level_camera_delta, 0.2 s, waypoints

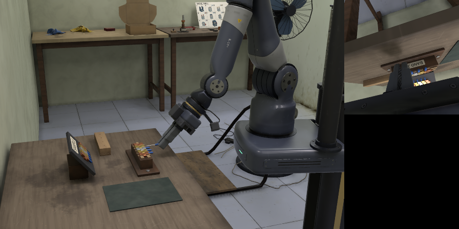R -28 450 1080, -66 72 -21, 30 0 -96, 4. Camera 490, 0 32 95, 100 0 0

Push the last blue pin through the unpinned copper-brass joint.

R498499500500500500498
